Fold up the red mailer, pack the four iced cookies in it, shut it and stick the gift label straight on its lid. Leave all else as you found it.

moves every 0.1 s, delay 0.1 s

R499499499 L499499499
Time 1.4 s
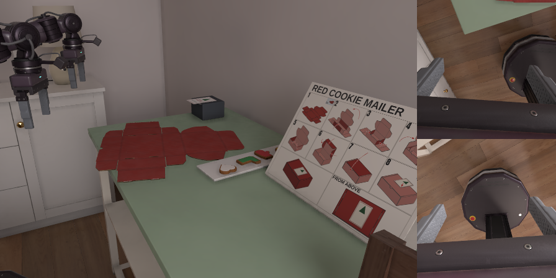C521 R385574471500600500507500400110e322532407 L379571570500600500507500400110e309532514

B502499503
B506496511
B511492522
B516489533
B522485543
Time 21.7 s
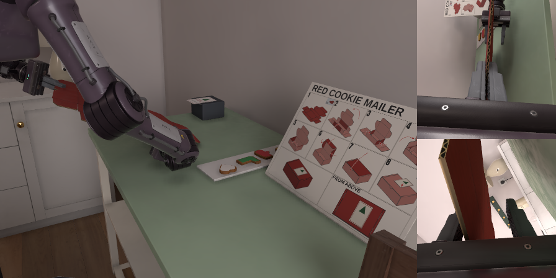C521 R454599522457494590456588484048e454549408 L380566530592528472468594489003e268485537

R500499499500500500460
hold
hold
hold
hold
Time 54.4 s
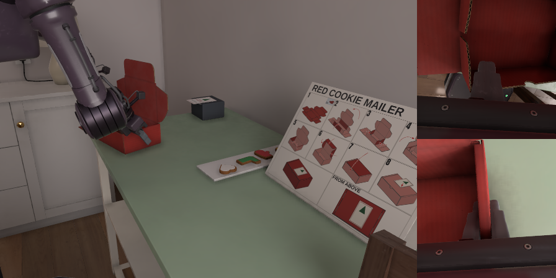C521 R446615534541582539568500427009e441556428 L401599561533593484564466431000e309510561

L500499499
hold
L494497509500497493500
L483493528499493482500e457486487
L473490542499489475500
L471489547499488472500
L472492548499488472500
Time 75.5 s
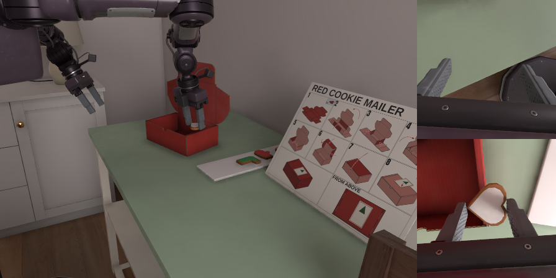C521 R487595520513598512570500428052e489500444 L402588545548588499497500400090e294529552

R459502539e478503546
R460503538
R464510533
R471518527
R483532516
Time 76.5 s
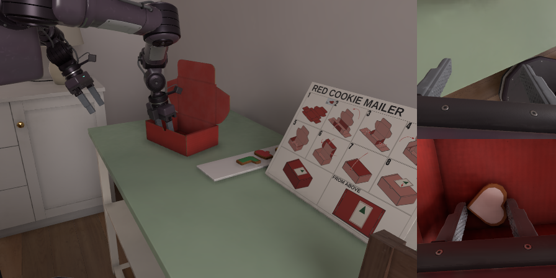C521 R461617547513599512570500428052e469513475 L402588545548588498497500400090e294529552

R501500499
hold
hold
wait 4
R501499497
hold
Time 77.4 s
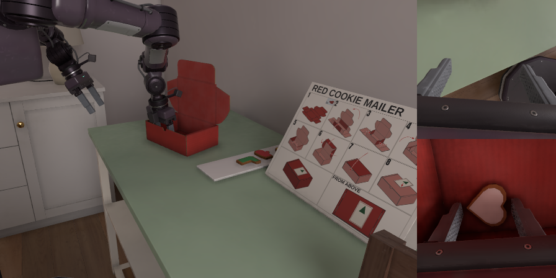C521 R461618547513598512570500428064e469514475 L401588545548588498497500400090e294529552

hold
hold
R500474499
R502451497
R509450491
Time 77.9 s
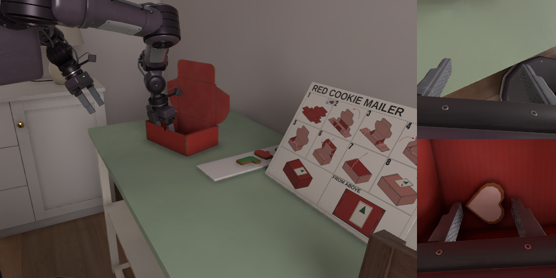C521 R462614547513598512570500428064e471512474 L402588545548588498497500400090e294529552

R516462482500500500521e518477483
R527476472
R536488463501500499500
R540494458
R541495458501500499500e521493455
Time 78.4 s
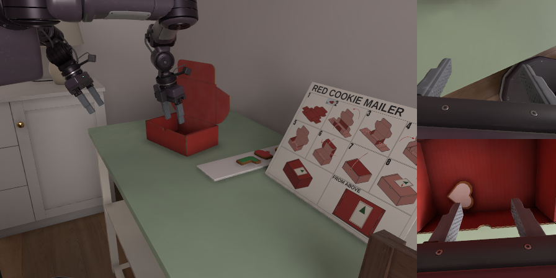C521 R473596535514598513570500428064e483502459 L401588545548588498497500400090e294529552

R541496458501500499500e516491457
R541498459501501499500
R542500460
R543502460500502500500
R543504461500504500500
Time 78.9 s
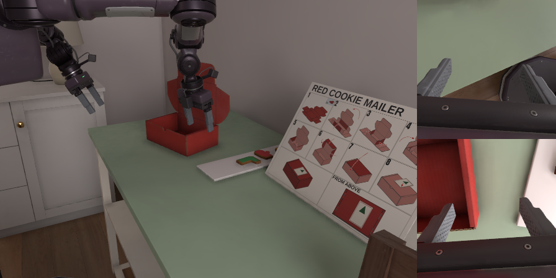C521 R496595512515598515569500428085e492499433 L402588545548588498497500400090e294529552

R543506461500505499500e501499471
R543506462500505499500e500497474
R540505465500504500500
R525503478500503500500
hold
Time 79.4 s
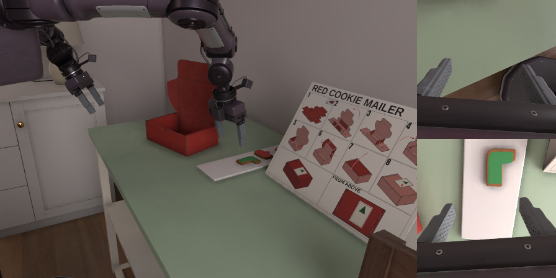C521 R520598491517598514563500423085e492499416 L402588545548588498497500400090e294529552

R499499500
hold
hold
hold
R499499500
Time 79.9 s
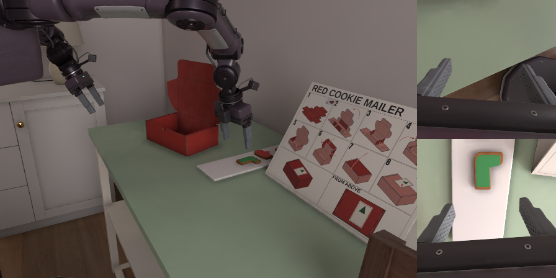C521 R522599489517598514562500422085e492499415 L402588545548588498497500400090e294529552

R498499501
hold
hold
hold
R513514507499503501497
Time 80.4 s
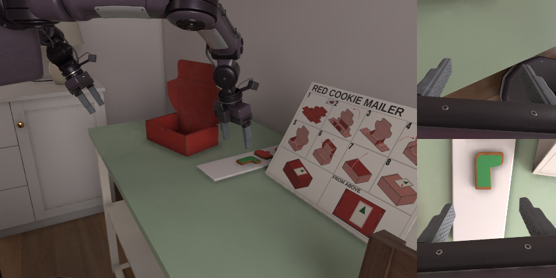C521 R522599489517598514562500422085e492499415 L402588545548588498497500400090e294529552

R527528515498506502500
R528531517498506502500
R522528514499504501500
R512524507500502500497
R503519501500501500500
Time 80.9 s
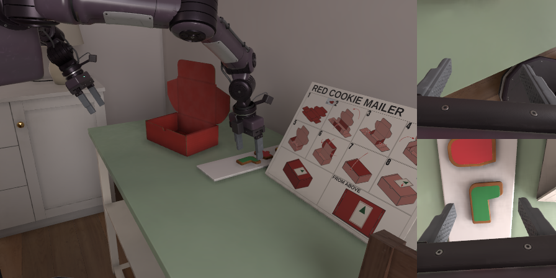C521 R532610495515598510556500417082e491506432 L402588545547588498497500400090e295529552

R499510499500501500497
hold
R500499499500500499497
hold
R499499499500500500497
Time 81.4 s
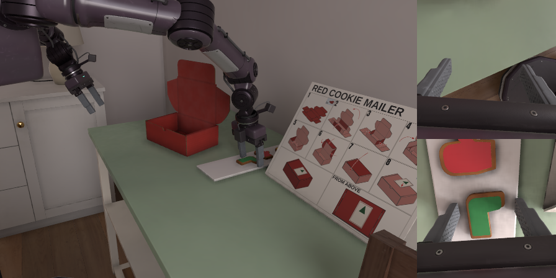C521 R534617496514599509555500416073e490510435 L402588545548588499497500400090e294529552

hold
R499499500500500500497
hold
R499499499500500500497
hold
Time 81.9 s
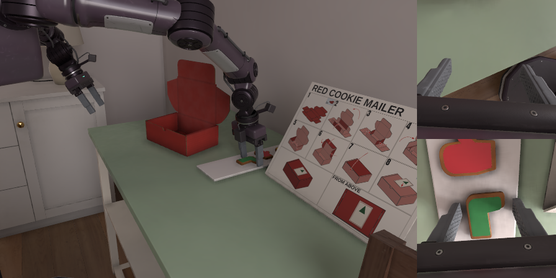C521 R534617497514599509555500416067e490510436 L402588545548588498497500400090e294529552

R499499499501500500497
hold
R499499499500500500497
hold
R499499500500500499497
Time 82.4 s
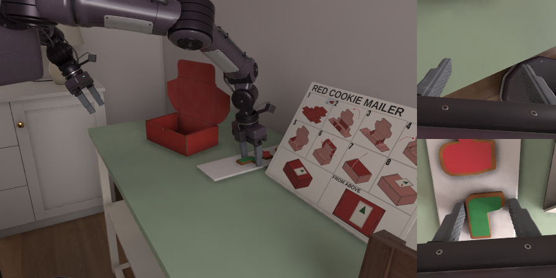C521 R534617496514598510555500416058e490510435 L402588545548588498497500400090e294529552

hold
R499499499500500500497
hold
R499499499500500500497
hold
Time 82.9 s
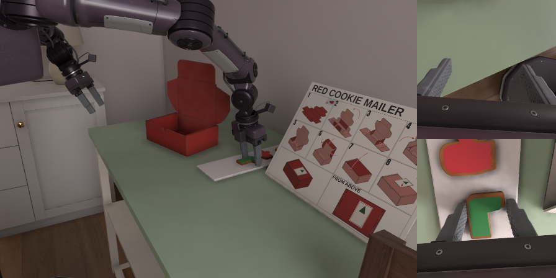C521 R534617497515598510555500416052e490510435 L402588545548588498497500400090e294529552

R499499499500500500497
hold
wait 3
R498484500500499500500e501490499
R494468501e504481495
R484459504500497500500
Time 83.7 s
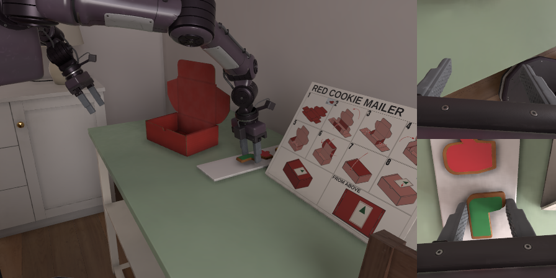C521 R534613497514598510556500417049e491508434 L402588545548588498497500400090e294529552

R473460507500494500500
R465465513500493500500
R459473519500493500500
R454485523499494500500
R451494527499494500500e498497523
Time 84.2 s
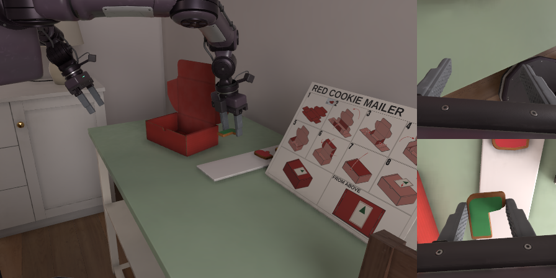C521 R517595504514598512564500423049e492499428 L402588545548588499497500400090e294529552

R450499529500495501500e496498529
R451500531500496500500
R454502533
R457505535500499501500
R463512533
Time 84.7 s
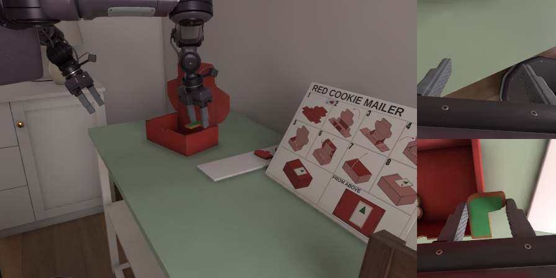C521 R491595522513598512570499428049e489499443 L402588545548588499497500400090e294529552

R471520527e484512535
R483534516e486517525
R494543505e489523515
R499539499e492521508
R500528498501500499511
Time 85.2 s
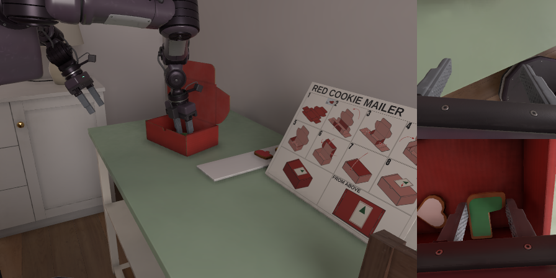C521 R480612533512599511570500428049e482508459 L401588545548588498497500400090e294529552

R500515498
R500504499
hold
hold
hold
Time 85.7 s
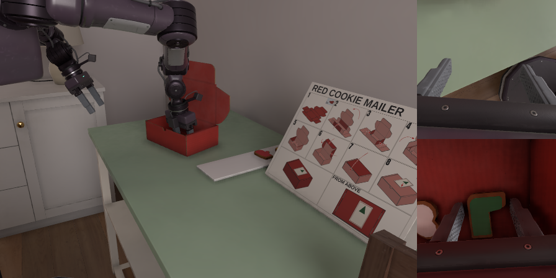C521 R480618533513598512570499428060e481512461 L402588545548588498497500400090e294529552

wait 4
R501500498
hold
hold
hold
R500474499
R501451498
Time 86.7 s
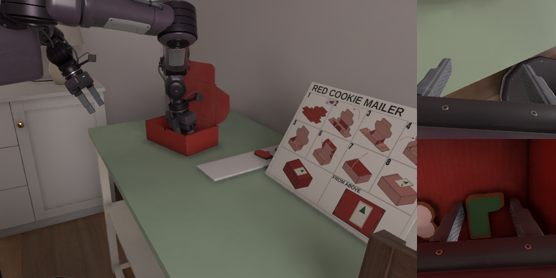C521 R480617532513599511570499428060e481512460 L402588545548588498497500400090e294529552

R507450492e511473486
R515461483501500500525
R526473473501500499500
R535485466501500499500
R541492464502500499500e511494462
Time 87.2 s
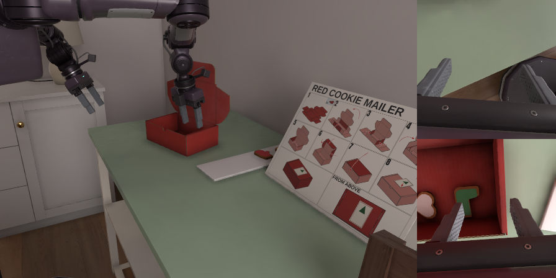C521 R489596524514598513570500428060e488500448 L401588545548588498497500400090e294529552

R544495465502501499500e508493465
R546498467501502499500
R548500470500502499500
R549501474500503500500
R550503478500503500500
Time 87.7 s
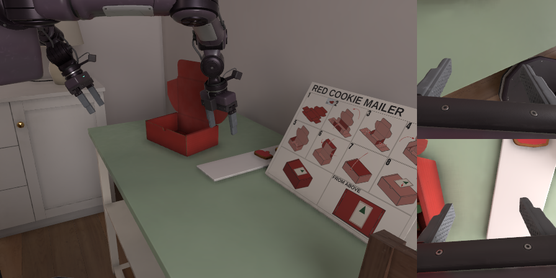C521 R515595505516598515568500427085e492498428 L402588545548588498497500400090e294529552

R551507487500504500500e500504510
R548511495500505500500e499505524
R529507500500503499500e498504519
R509501500e500504509
hold
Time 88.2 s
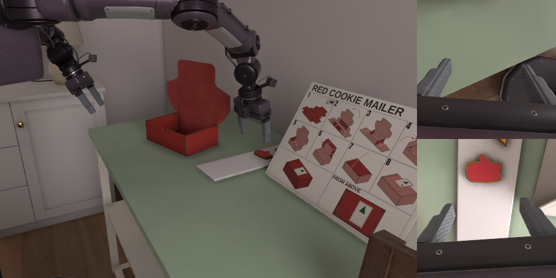C521 R537599501516598514563500422085e492500431 L402588545548588498497500400090e294529552

hold
hold
hold
R498500501
R498500501
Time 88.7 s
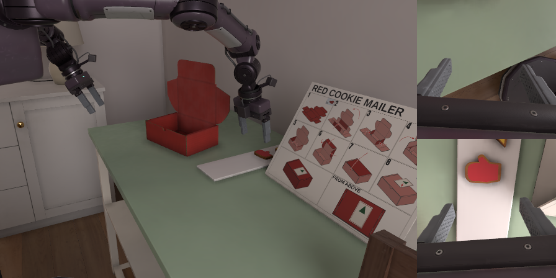C521 R537599501517598514563500422085e492500431 L402588545548588498497500400090e294529552

hold
hold
R509514508500505500500
R519529517500510500500
R518532518500509500500
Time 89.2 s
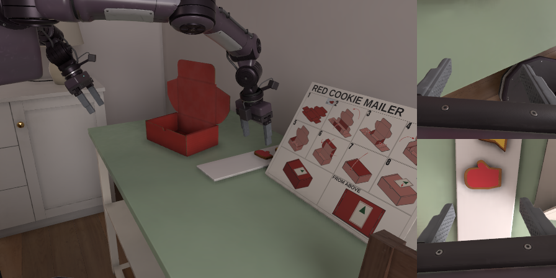C521 R540603503517598513559500419085e491502435 L402588545548588499497500400090e294528552

R513528513500507500500
R507523506
R501518501500501499500
R499509498
hold
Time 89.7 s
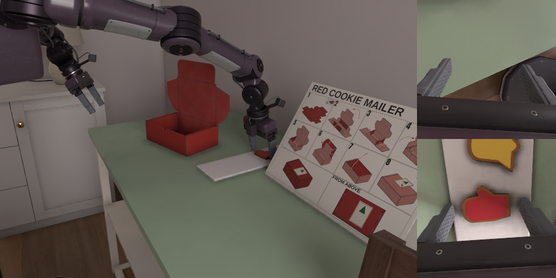C521 R545617508518598511552500414085e483515454 L402588545548588498497500400090e294528552

hold
R498499499500500500497
hold
hold
hold
R499499498500500500497
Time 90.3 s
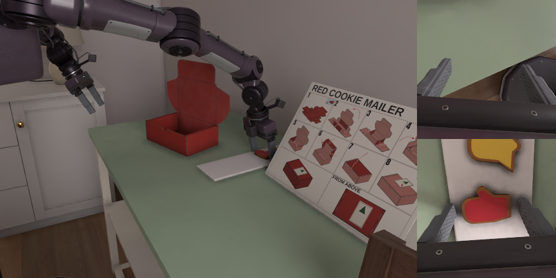C521 R545617508518598511552500414082e483516454 L402588545548588498497500400090e294528552

hold
R498499499500500500497
hold
R498499499500500500497
hold
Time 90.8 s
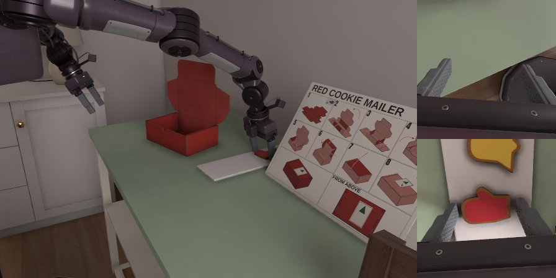C521 R546617508518598511552500414076e483516455 L402588545548588498497500400090e294528552

R498499498500500499497
hold
R498499498500500500497
hold
R498499498500500500497
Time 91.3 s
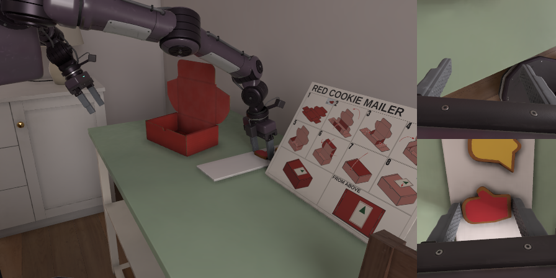C521 R545617508519598511552500414067e483516454 L402588545548588498497500400090e294528552

hold
R498499498500500500497
hold
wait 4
R498498497
hold
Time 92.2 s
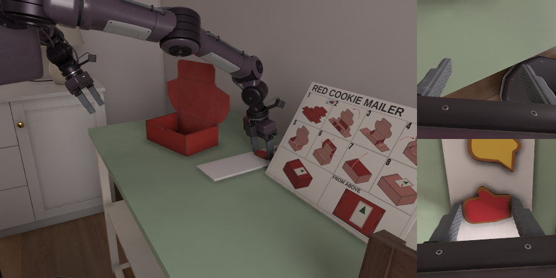C521 R545617508519598511552500414063e483516454 L402588545548588498497500400090e294528552

hold
hold
R496484498
R491470496
R479466491500497500500
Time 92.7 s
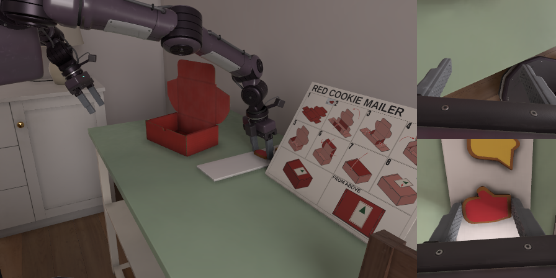C521 R545615508519598511552500414063e485514451 L402588545548588498497500400090e294528552

R467468487500495500500
R459470488501494500500
R453473492500493501500
R452480503500492501500
R451487515500493500500
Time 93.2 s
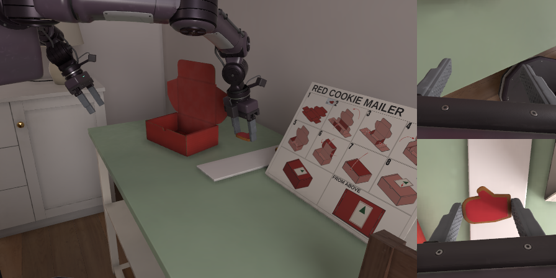C521 R527598503518598513559500419063e492502429 L402588545548588499497500400090e294528552

R452493527499493500500
R453497535499494501500e496499532
R455500539500495501500e493500540
R458501542500496500500
R460501544
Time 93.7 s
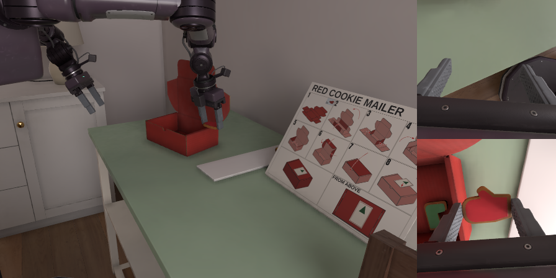C521 R504594516516598514568500427063e490501439 L402588545548588498497500400090e294529552

R462501546
R464502547
R465503546e470505549
R467507543e466506547
R472513537e465510540
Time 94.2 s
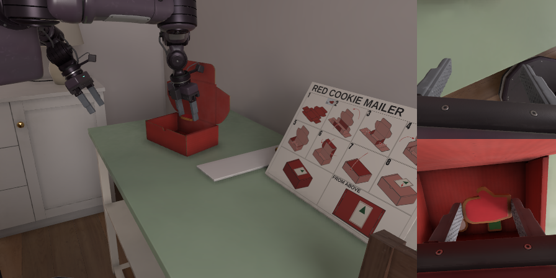C521 R481596545515598514570499428063e479505465 L402588545548588499497500400090e294529552

R482528523
R492541511
R498542501
R501533498501500500512
R501519498
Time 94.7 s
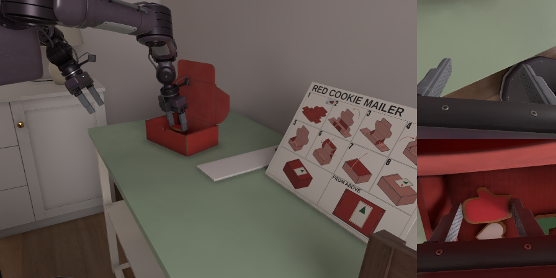C521 R472613558515598514570499428063e464515479 L401588545548588498497500400090e294529552

R500507498
hold
hold
hold
hold
hold
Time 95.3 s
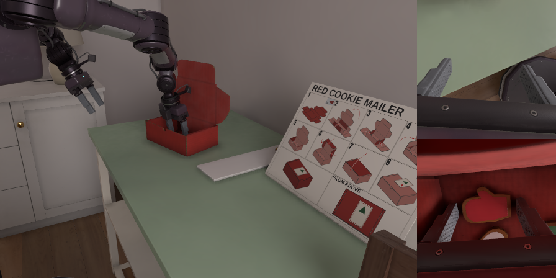C521 R472618557516598515570500428075e462518480 L402588545548588498497500400090e294529552

hold
hold
R501499498
R502499498
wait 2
R500475498
R501452497e516473494
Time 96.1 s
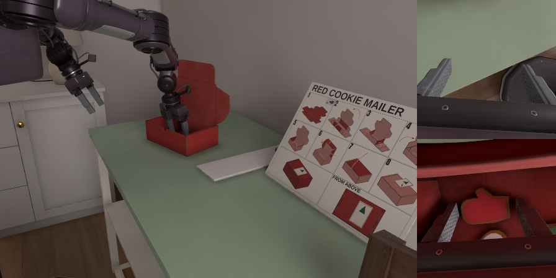C521 R473618557516598515570500428075e463518480 L402588545548588498497500400090e294529552

R506451490e520471489
R511463481500500500510
R521476470
R528487460
R532494455
